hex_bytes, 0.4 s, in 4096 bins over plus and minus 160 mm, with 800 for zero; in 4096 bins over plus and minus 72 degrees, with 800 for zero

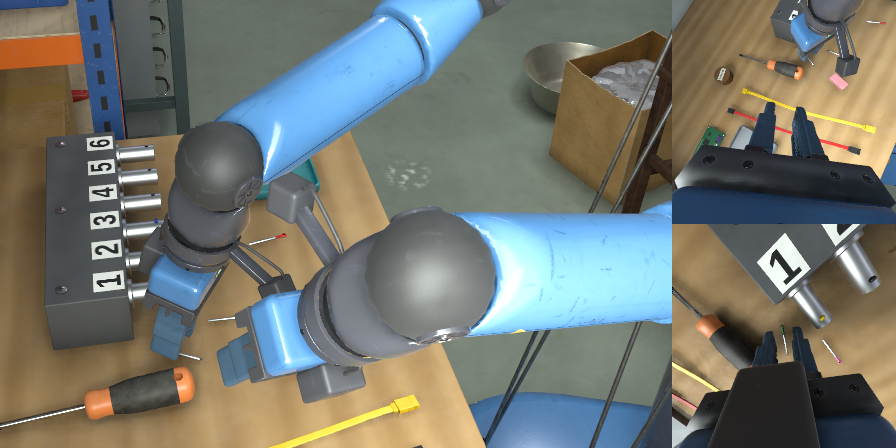R -135 682 678, -25 97 7, 30 0 96, 24. L -43 537 506, -50 77 41, 82 26 51, 24. Camera 710, 2 62 78, 100 -4 0

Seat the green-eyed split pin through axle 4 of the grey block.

7F77F4872800800800D87800800800800800800BDC
